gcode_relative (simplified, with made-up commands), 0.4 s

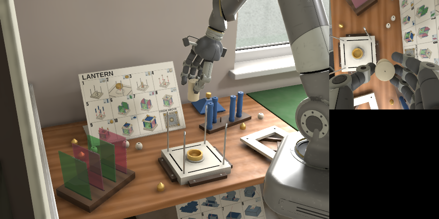R 523 -286 255, 27 20 -94, 66 -75 4, 36, tips 0 -30 176, 30 24 178, 0 30 178, -30 25 178. Base. Camera 22 922 793, 41 -80 -44, -89 -45 -1

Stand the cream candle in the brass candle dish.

G91 G1 X-38.9 Y78.3 Z-40.4 A0.1 B-0.1 C10.1 S21.6
M100 (middle) 0.0 -0.2 0.6
